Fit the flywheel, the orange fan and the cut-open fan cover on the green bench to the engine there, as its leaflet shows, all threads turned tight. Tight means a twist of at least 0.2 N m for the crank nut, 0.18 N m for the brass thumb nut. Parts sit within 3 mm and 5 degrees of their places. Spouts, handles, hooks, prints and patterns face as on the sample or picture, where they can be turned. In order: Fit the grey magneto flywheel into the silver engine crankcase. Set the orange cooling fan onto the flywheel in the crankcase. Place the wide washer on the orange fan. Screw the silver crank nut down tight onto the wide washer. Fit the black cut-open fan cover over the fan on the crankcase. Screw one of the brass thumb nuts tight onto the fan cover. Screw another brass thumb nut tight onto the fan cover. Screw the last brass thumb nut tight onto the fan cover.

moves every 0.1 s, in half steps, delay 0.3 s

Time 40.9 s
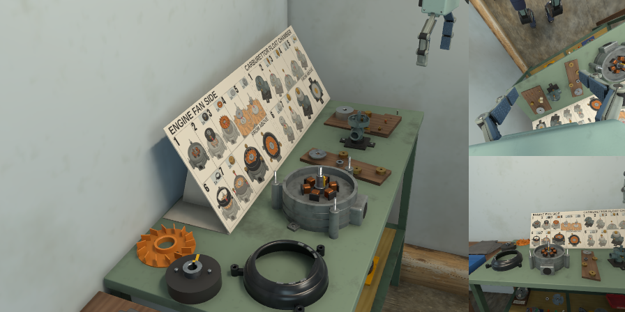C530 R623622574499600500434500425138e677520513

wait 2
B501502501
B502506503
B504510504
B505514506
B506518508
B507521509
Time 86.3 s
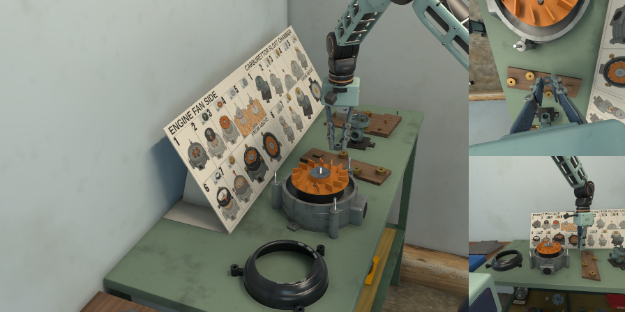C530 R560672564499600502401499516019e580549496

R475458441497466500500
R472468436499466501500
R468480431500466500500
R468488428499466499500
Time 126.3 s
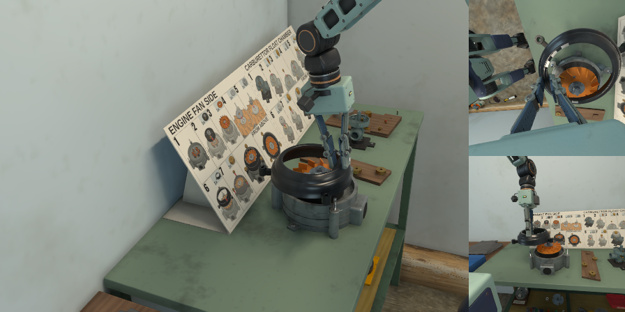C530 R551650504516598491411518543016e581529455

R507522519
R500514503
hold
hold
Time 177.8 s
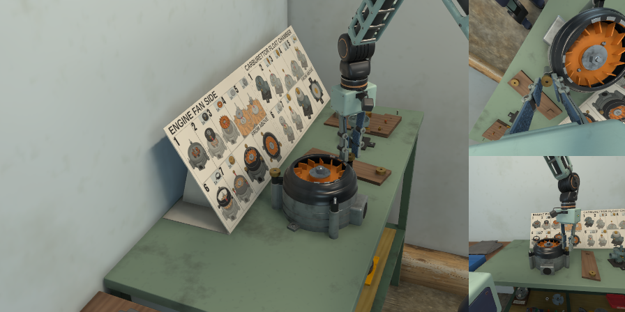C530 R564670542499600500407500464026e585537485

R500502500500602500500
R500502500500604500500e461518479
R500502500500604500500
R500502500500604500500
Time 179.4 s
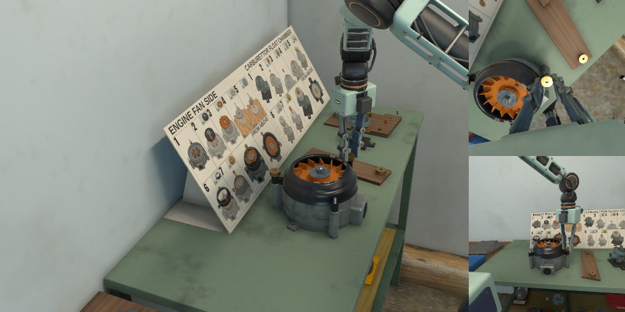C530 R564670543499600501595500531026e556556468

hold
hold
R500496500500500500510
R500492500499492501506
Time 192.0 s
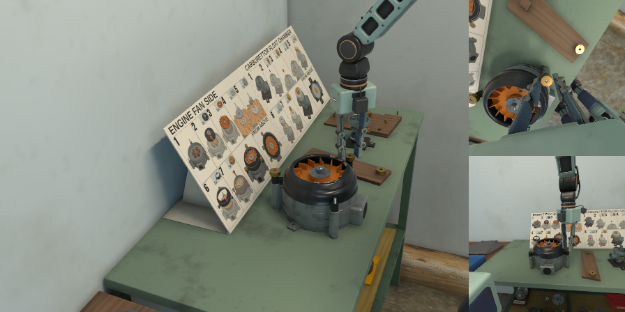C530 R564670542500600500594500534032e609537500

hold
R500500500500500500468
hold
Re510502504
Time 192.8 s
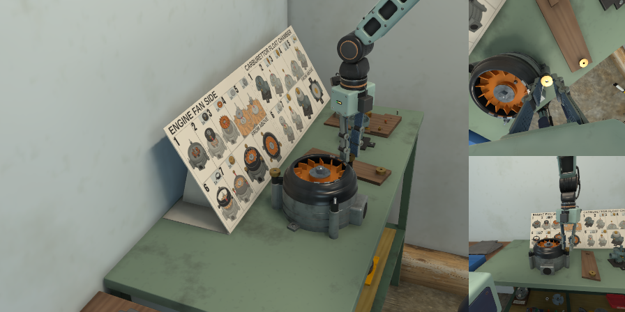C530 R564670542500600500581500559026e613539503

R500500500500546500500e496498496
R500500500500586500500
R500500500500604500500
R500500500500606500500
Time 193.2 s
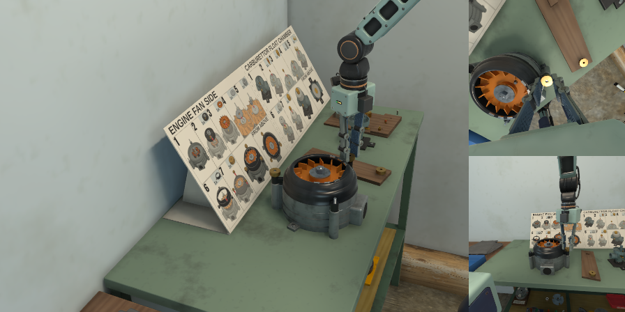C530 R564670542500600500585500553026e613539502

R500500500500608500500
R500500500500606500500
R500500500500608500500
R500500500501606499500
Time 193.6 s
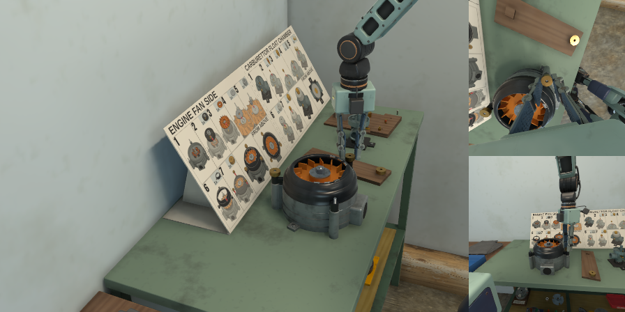C530 R564670542500600500599500489026e608537499

R500500500501606499500
R500500500500606500500
R500500500500608500500
R500500500500606500500
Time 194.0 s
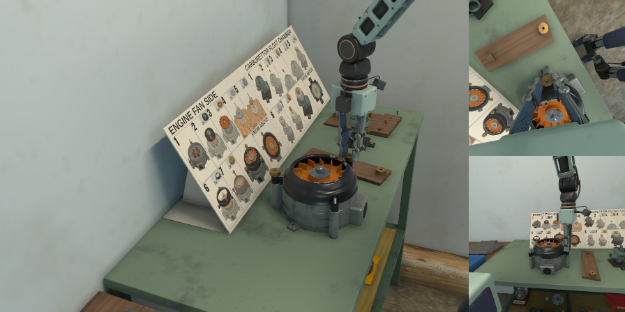C530 R564670542499600500553501415026e600536494

R500500500499606499500
R500500500499606499500
R500500500500606500500
R500500500500608500500
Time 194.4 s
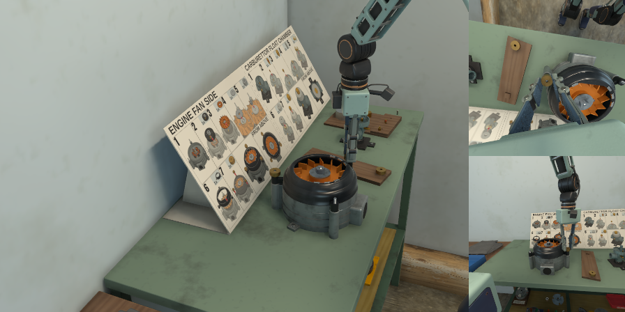C530 R564670542499600501485500401026e596536491

R500500500500606500500
R500500500500606500500
R500500500500608500500
R500500500500608500500
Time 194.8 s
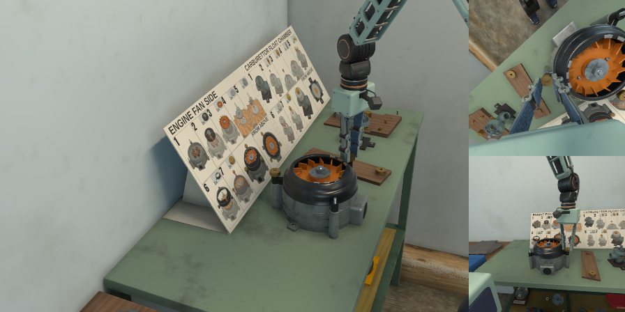C530 R564670542499600501413500451026e588537486

R500500500500608500500
R500500500500606500500
R500500500500606500500
R500500500500606500500
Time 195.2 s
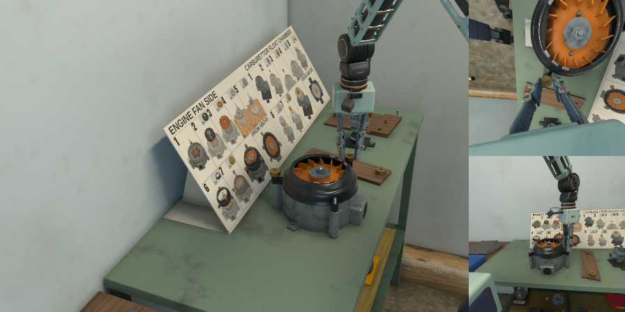C530 R564670542499600501402499519026e583538483

R500500500500606500500
R500500500500608500500
R500500500500608500500
R500500500500606500500e460524478
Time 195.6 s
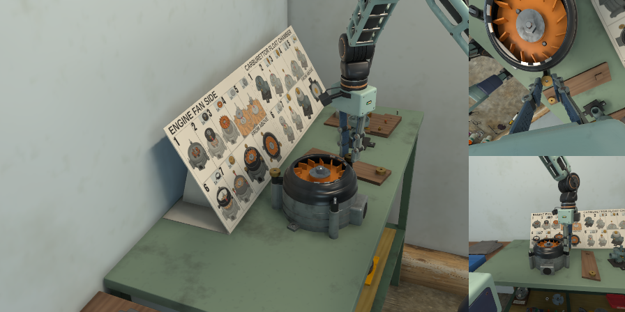C530 R564670542499600501454499589026e574541478

R500500500500606500500
R500500500500608500500
R500500500500608500500
R500500500500606500500e461536479
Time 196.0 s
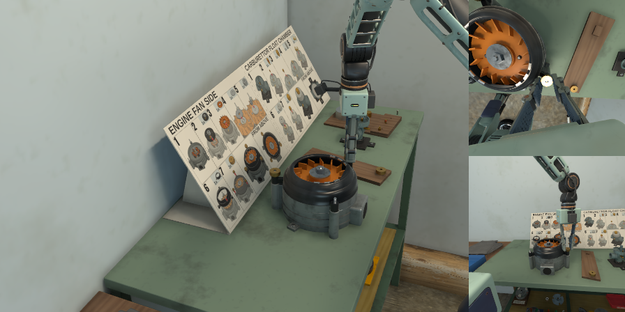C530 R564670542499600501531499595026e566546474

R500500500500608500500
R500500500500602500500
R500500500500562500500
hold
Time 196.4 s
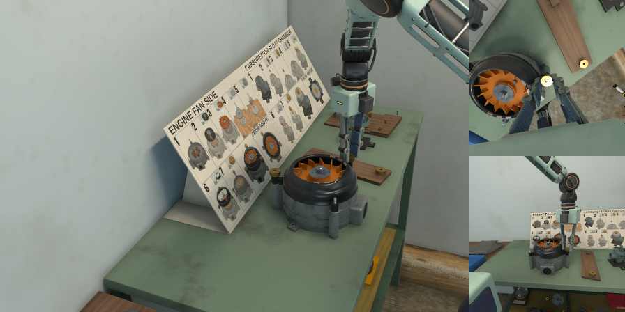C530 R564670542499600501590500543026e559553469

hold
R500500500500500500500
hold
R500498500500500500510
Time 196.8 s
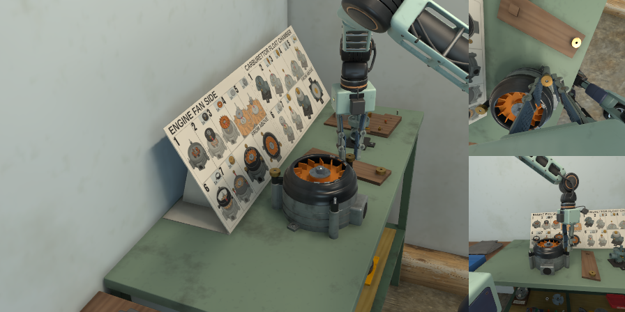C530 R564670542499600501600501506026e557555468

R500496500500500500506
R500492500500492500500
R500494500500454500500
R500498500500412500500
R501500501500392500500
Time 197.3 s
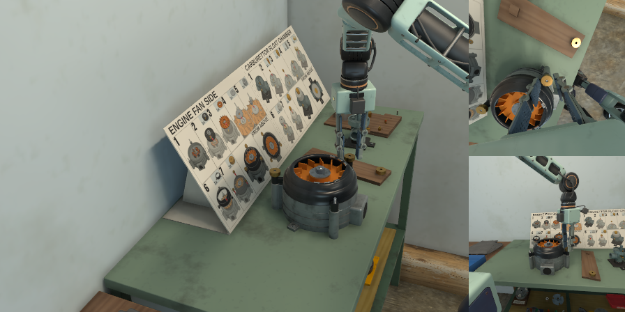C530 R564670543499600501600501506033e557555468

R500500500500390500500e528476518
R500500500500388500500
R500500500500388500500
R500500500500390500500
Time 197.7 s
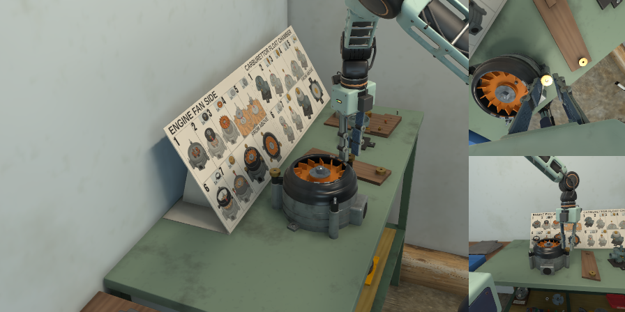C530 R564669543499600501576500564032e561550470

R500500500500390500500
R500500500500390500500
R500500500500390500500
R500498500500390500500
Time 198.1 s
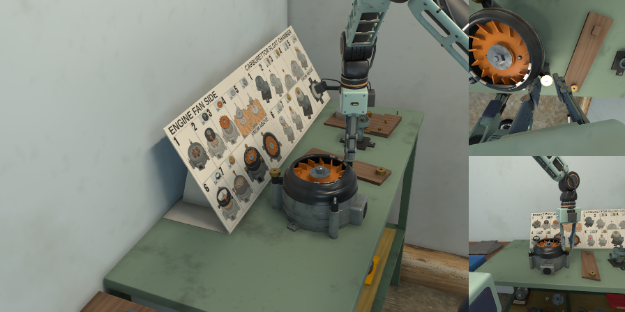C530 R564670542499600501493499600032e570543475

R500500500500390500500
R500500500500390500500
R500500500500388500500
R500500500500390500500
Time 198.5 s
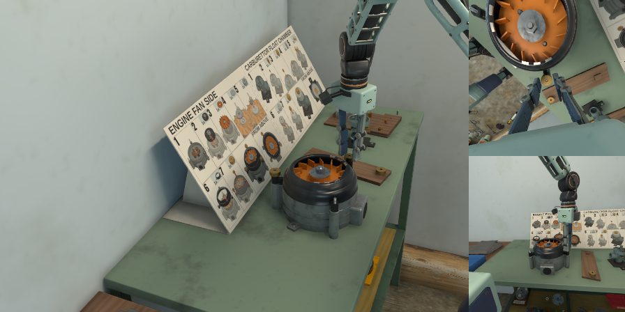C530 R564670543499600501422499562032e578539480

R500500500500388500500
R500500500499390499500
R501500499499390499500
R500500500500388500500
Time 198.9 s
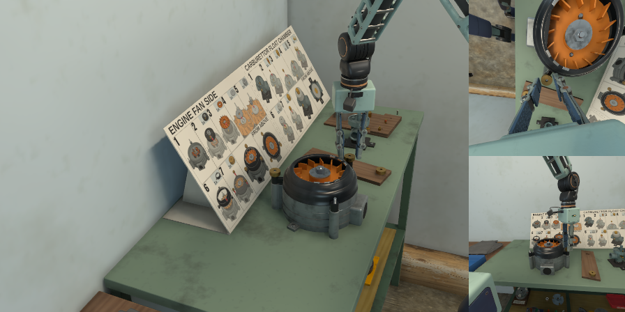C530 R564670543499600501400499494032e583538483

R500500500499390501500
R500500500499392501500
R500500500500388500500e525496515
R500500500500388500500
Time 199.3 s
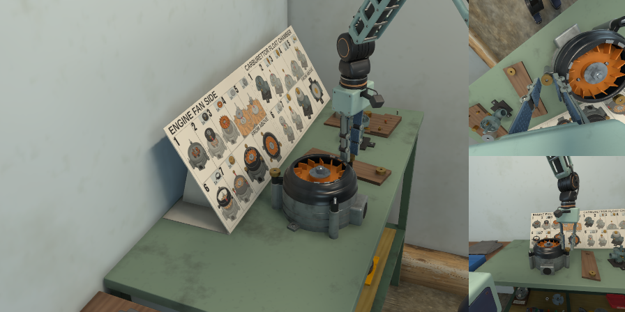C530 R564670542500600501437500422032e590536487

R499500499500390500500
R500500500500390500500
R500500500500390500500
R500500500500392500500
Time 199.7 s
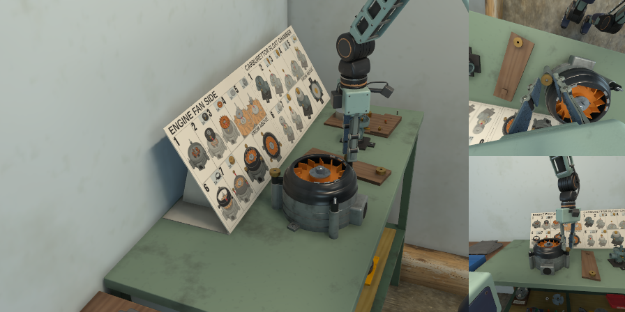C530 R564670542500600500515500401032e596536491

R500500500499390501500
R501502499499390501500
R501504501500390500500
R500504500500390500500
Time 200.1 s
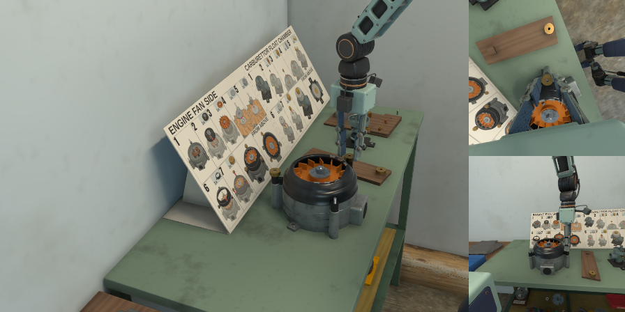C530 R564670542500600500583500445032e602536495

R500502500500396500500
R500502500500436500500
R500500500500478500500
hold
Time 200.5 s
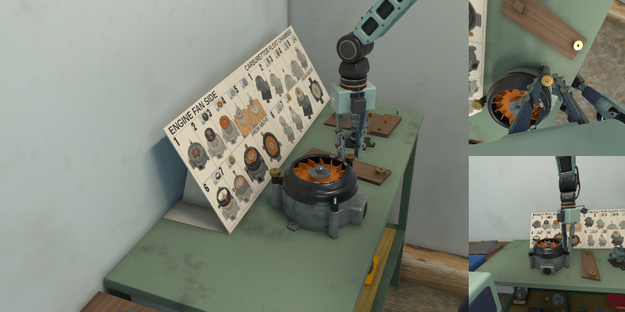C530 R564670542500600500597500524032e609537500

R500500500
R500500500500500503468
hold
R500500500500500500500
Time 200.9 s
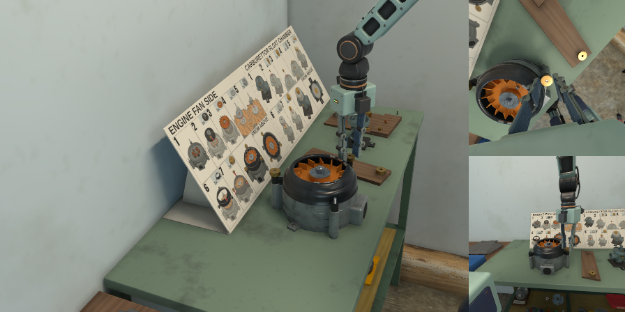C530 R564670542500600500591500542032e611538502

hold
hold
hold
R500500500500508500500
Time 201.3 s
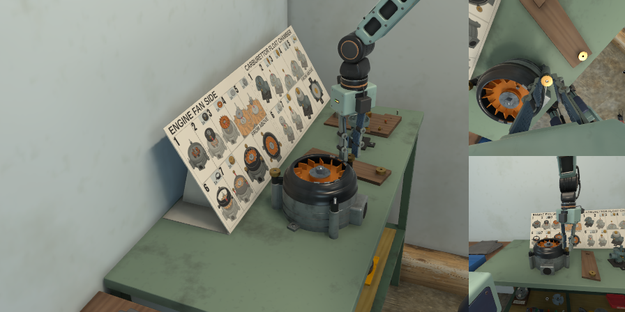C530 R564670542499600500591501542026e612538502

R500500500500544500500
R500500500499582499500
R500500500499602499500
R499500499500604500500
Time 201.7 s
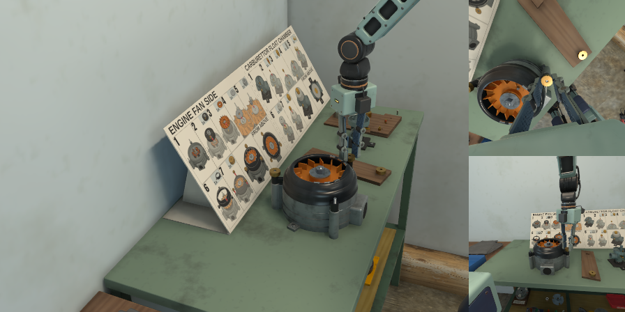C530 R564670542499600500593501536026e612538502

R499500499501604499500
R499500499499604499500e462496478
R499500499499604499500
R499500499499604499500
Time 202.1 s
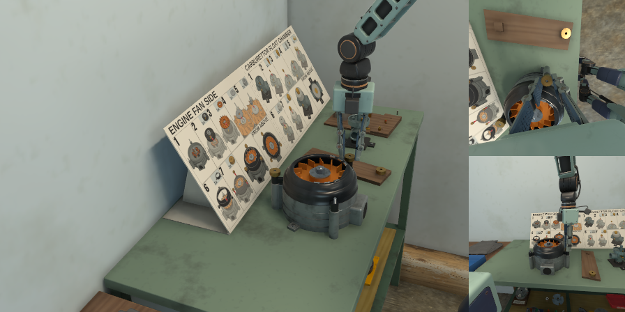C530 R564670542499600500593501463026e606537498

R499500499499602499500
R499500499499602499500
R499500499499602499500
R499500499499604499500
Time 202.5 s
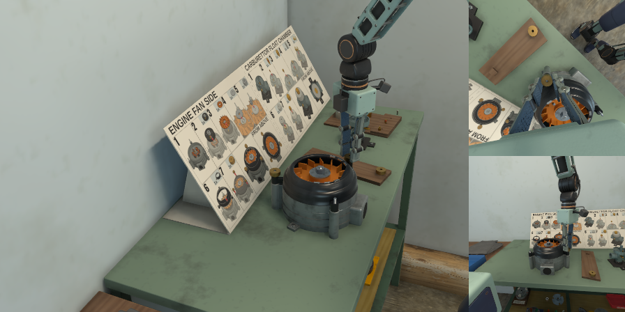C530 R564670542499600501539501408026e599536493

R500500500499606499500
R499500501499604499500
R499500501500604500500
R499500501499604501500
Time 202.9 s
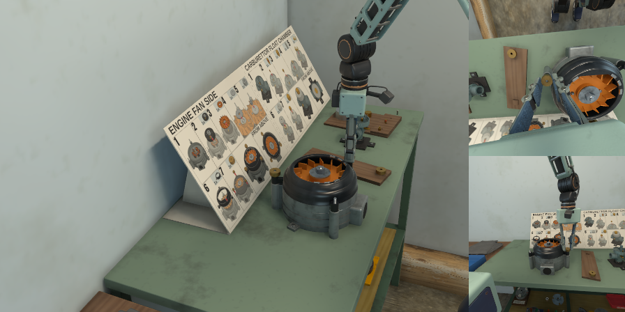C530 R564670542499600501464501407026e593536490

R500500500500604500500
R500500500500604500500
R500500500500604500500
R500500500500602500500
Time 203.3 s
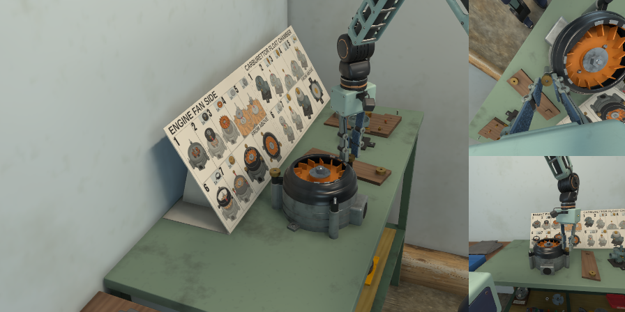C530 R564670542500600501408500460026e587537486

R500500500500602500500
R500500500500604500500
R500500500500606500500
R500500500500604500500
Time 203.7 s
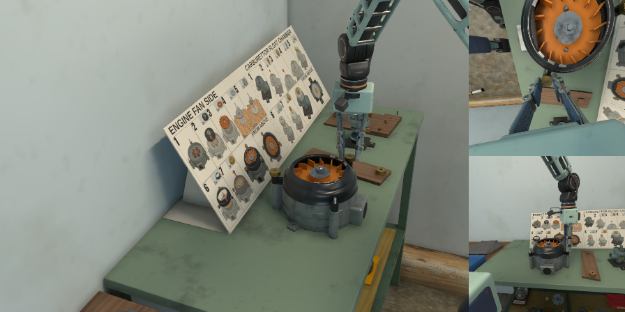C530 R564670542500600500406500535026e580539482

R500500500500602500500e462520478
R500500500501602499500
R500500500501604499500
R500500500500604500500
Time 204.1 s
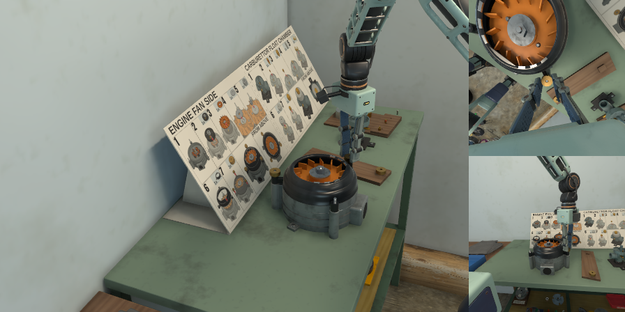C530 R564670542499600500459499591026e574542478

R500500500500588500500
R500500500500568500500
R500500500499552499500
R500500500499540499500
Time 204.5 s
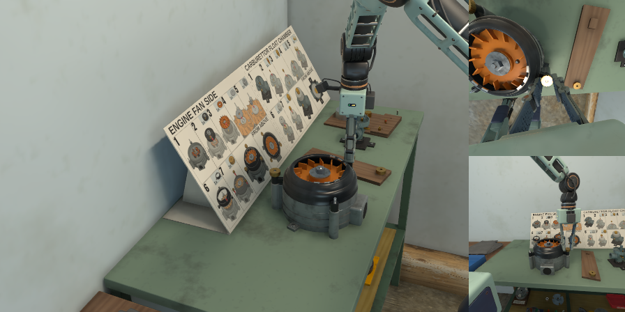C530 R564670543499600501533500594026e566546474

R500500500500522500500
R500500500500508500500
hold
hold
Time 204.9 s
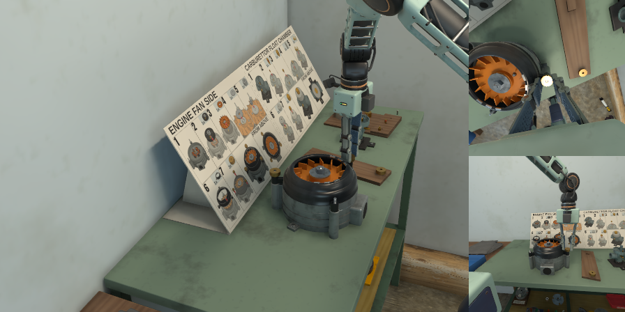C530 R564670543499600500564500577026e563549472

R500500500500502500510
R500500500500502500506
hold
hold
hold
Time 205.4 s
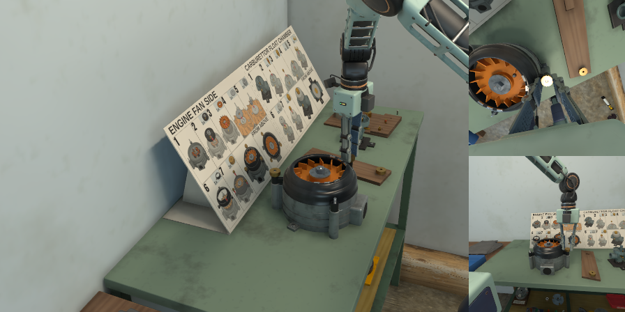C530 R564670543499600500565500576029e562549472

hold
hold
hold
R500484500
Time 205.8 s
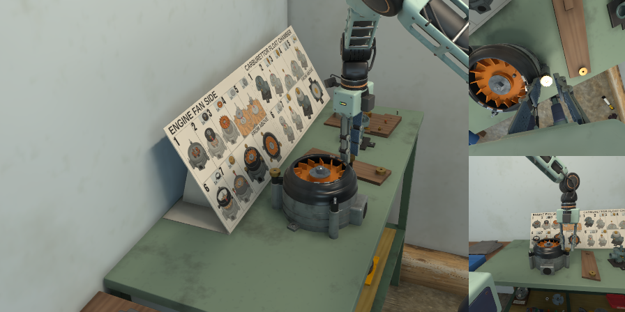C530 R564670543499600500566500575034e562549472

R504468502500498500500
R524462516500494500500
R547470532500488500500
R568490546500482500500
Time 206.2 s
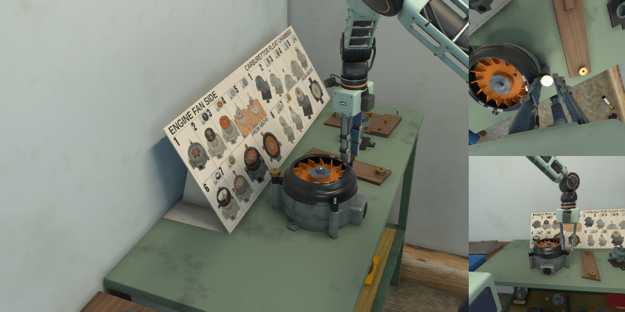C530 R564668543499600500565500576032e563548470

R579510551500476500500
R579528551500474500500
R577542549500474500500
R554562534500476500500
